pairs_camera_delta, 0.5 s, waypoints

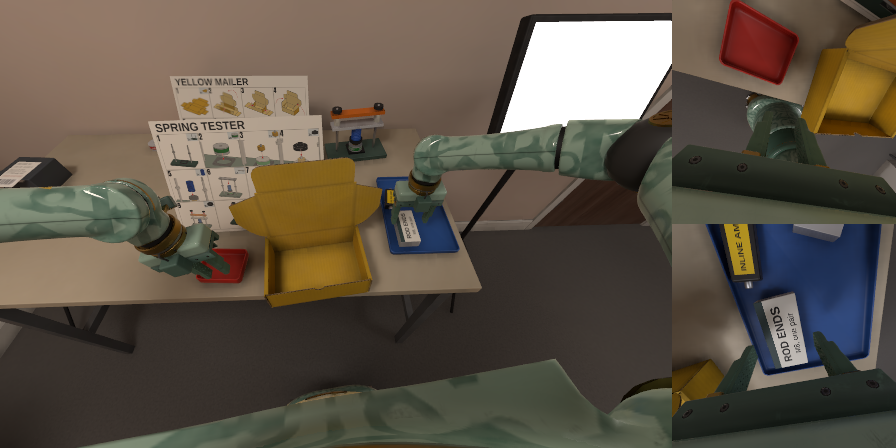R 201 -15 666, 0 61 79, 100 -4 2, 75. L -248 95 501, 23 55 80, 96 -26 -10, 30. Base. Head -9 53. Camera 585, 0 -60 -80

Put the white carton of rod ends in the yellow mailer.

R: position x=+2 y=+25 z=+34 rotation rx=+0.1 ry=+0.0 rz=-0.3 | L: position x=+0 y=-1 z=+0 | base forward=+0 left=+0 turn_left=+0.0 | head pan=+0.7 tilt=+0.1
